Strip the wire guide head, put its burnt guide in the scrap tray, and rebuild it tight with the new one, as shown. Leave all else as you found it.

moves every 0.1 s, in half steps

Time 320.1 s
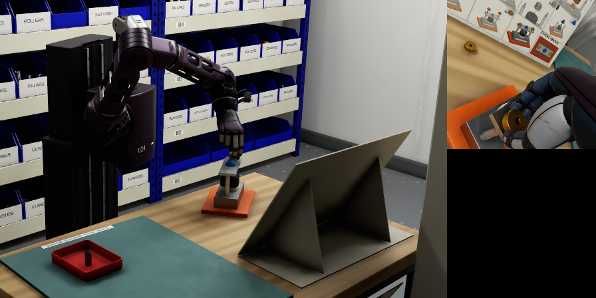C518 R512658722500600500521500402019t512522604i520553605m505553606r492536547l482535543e448589717

R501500504500562500500
Rt504517495
R501500504500506500500
hold
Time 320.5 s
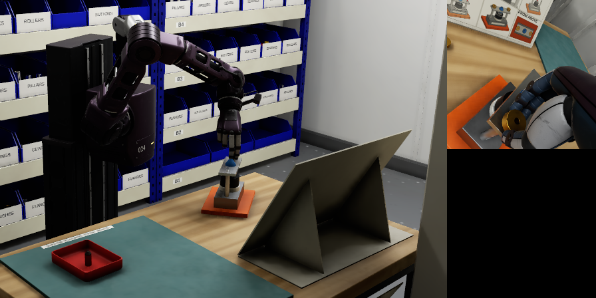C518 R512658722500600500502500400019t513522604i520554605m505552606r492536547l482535543e452587725

hold
R503500505500498500500t502513497i499493498m499492497
R503500505500494500500t501504499i500497499m500497499
R503500505500486500500t500499500i500501500m500501500
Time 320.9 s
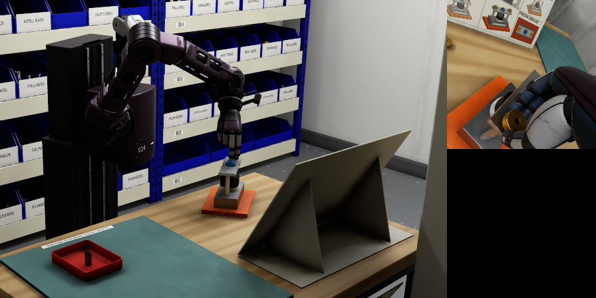C518 R512658722500600500505500400020t513521604i520554606m505553606r492536547l482535543e452587725

R501500504500470500500t500497500i500503500m501503500
R501500503500436500500t500495500i500505500m500505500
R501500503500404500500t500494500i500506500m500509499r500498502l500500502
R499498504500388500500t500499500i500504500r500498503l500499502e432556380
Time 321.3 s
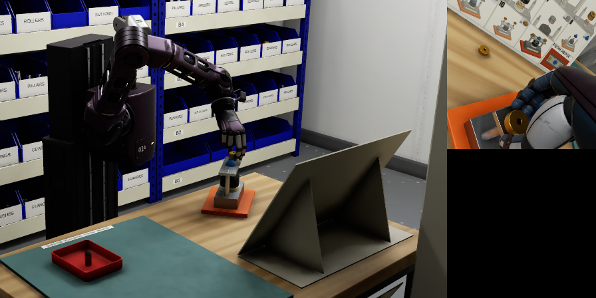C518 R513658722500600500553500415032t513516604i520560606m505561606r492535548l482535544e445588716

R499498504500384500500m500503499r500498506l500498505e435592360
R502500501501384498500t499502500m500499500l500499503e443608374
R502500501501384498500m500498500
R499500502500384500500r500500502l500500501
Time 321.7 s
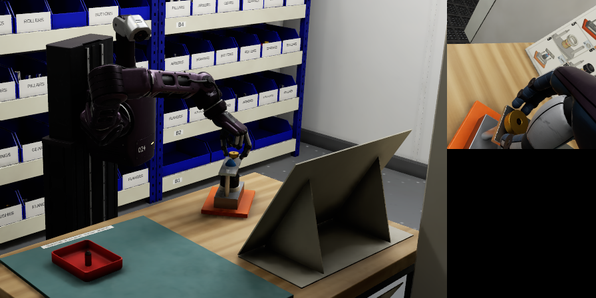C518 R513658722500600499598500483031t513518604i520561606m505561606r492534553l482533547e434607692

R499498502500384500500l500500501
R502498501502384501500r500500502l500500501
R502500501502384501500l501500501
R501500503502384501500l501500502
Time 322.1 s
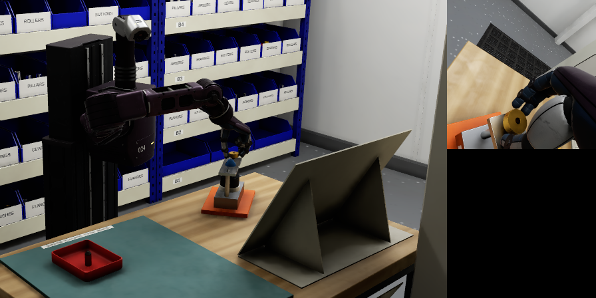C518 R513658722500600499580501560031t512518604i520561606m505561606r492534556l482533549e433621684

R501500504502392501500e554530501
R501498504503428499500
hold
R497498503500494500500
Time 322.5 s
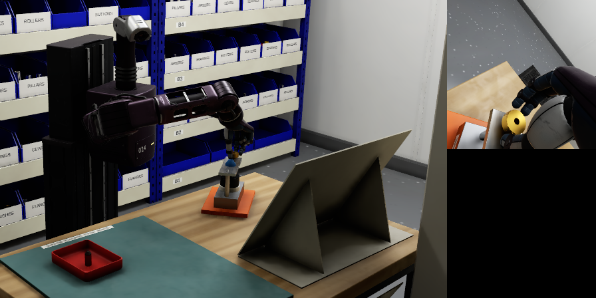C518 R513658722501600500548499588031t512518604i520561606m505561606r492534556l482533550e441626684

hold
R501500503
R501500503
hold
hold
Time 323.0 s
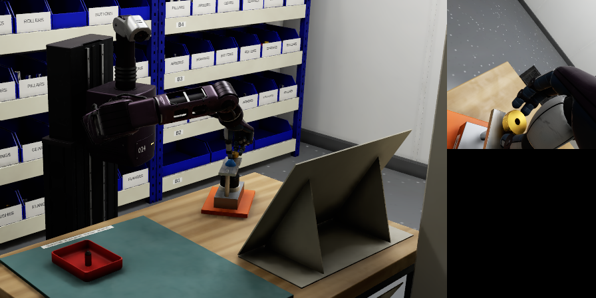C518 R513658722501600500548500588031t512518604i520561606m505561606r492534556l482533550e441626684

R499500502500502500500t500505500i500494500m500494500
hold
R499498502500504500500t500505500i500494500m500494500
R499498502500506500500t500499500i500494500m500494500
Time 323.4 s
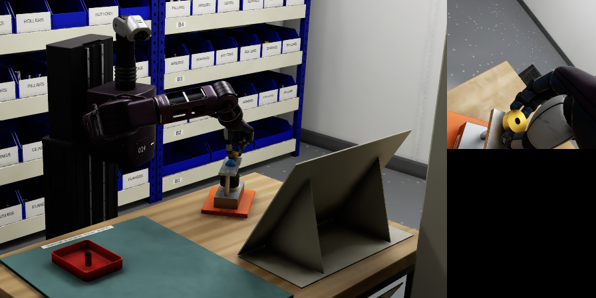C518 R513658722501600500550499587022t512521605i520555606m505555606r492534556l482533550e441626684

R499500504500514500500i500498500m500494500
R499500502500528500500t501505499i499497499m500498499
R500500500498562499500t502514497i499496498m500497497r500500498l500500499e460476499
R500500500497594501500t502520495i499493498m500494497l500500498
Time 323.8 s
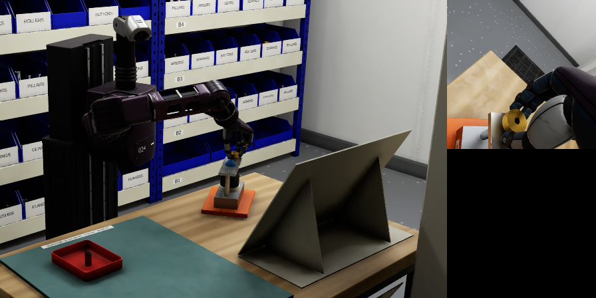C518 R513658722500600499575500567020t512522604i520554605m505554605r492534555l482533549e437624684

R497498503500610500500i499492498m500493497r500500497
R499498504501610498500i498491497m499492497l501500498e471442524
R501498504501614498500t504516495i498490497m499491496r500500498l501500498
R501498504500616500500r500500498e521442539
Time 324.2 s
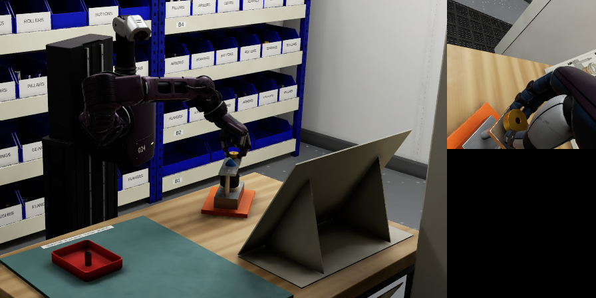C518 R513658722500600500600500493018t510523604i520554605m505554605r492533552l483533547e431612688

R501498504500616500500t505516495r500500498l500500498
R501498504500616500500e555430569
R501498504498618499500r500500498l500500498e562418592
R501498504497618501500e568418613
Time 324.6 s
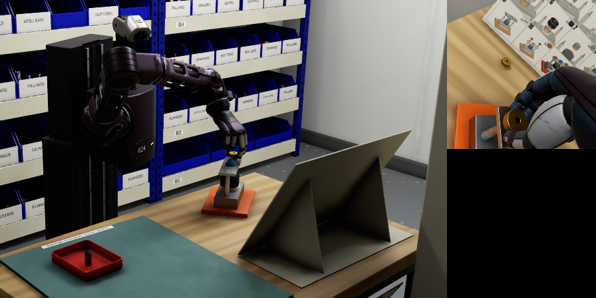C518 R512658722500600501562500422018t511523604i520554605m504553605r492533550l482533545e440598701

R501498504497618501500e568428630
R501498504497612501500r500501498l500501499e563446633
R501498504498576499500e545470593
R501498503500534500500
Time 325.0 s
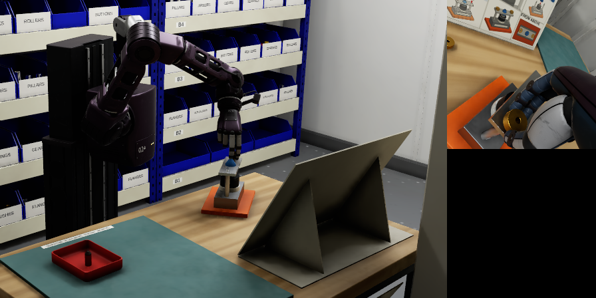C518 R512658722501600500503500400018t511523604i520554606m504554605r492534548l482534544e452587725

R501498503
hold
Rt504514497i499493498m500494498r500501500l500501499
R501498503498498499500t502505499i499497499m500498499
R501498503500496500500t500499500i500501500m500501500r500499500l500500501
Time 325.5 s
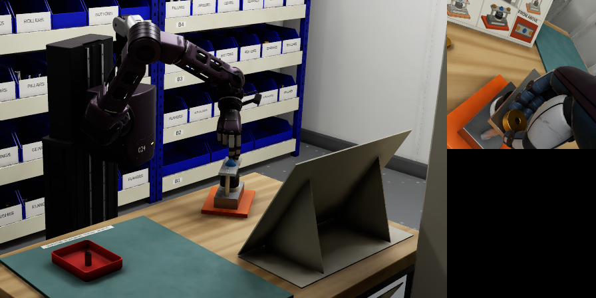C518 R512658722501600500502500400019t511522604i520554606m504553605r492535548l482535543e452587726

R501498504500486500500t500497500i500503500m500503500r500499500l500499501
R501498504499472502500t500496500i500505500m500504500
R501500503499440502500t501496500i500506500m500506500r500500502l501499502
R501500503500408500500t501498500i500504500r500501504l501498503e442520420
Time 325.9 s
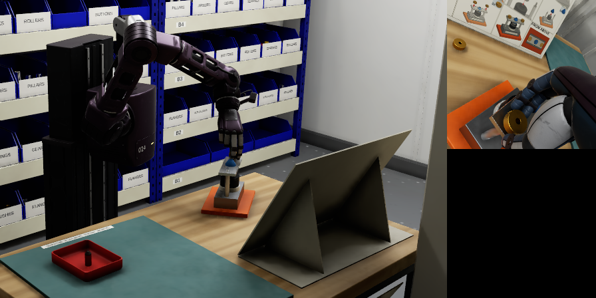C518 R513658722500600500525500403028t511518604i520559606m504558605r492534548l482534544e449587721

R499500502500388500500t501500500m501503500r500500504l500499505e432552382
R497500503500382500500e434586364
R499500502500384500500m501500500r499500502e444608372
R501500503500386500500l500500501
